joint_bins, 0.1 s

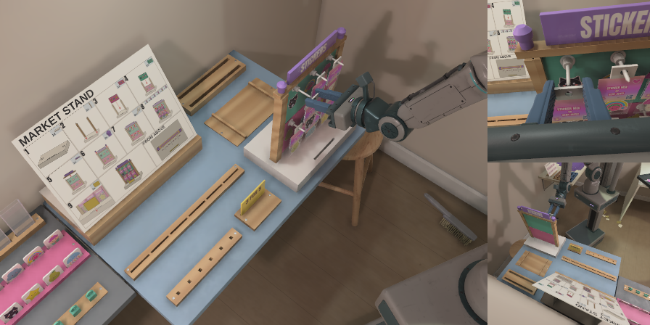R joints 12 27 25 130 -16 -42 -4, 622 154 305, 84 42 -35, 44 -90 0, 31. Torso joints 579. Base. Camera -56 643 1218, 52 -23 -83, -40 -92 1

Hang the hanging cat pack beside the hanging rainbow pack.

128 128 128 127 128 128 128 68 128 128 128 128
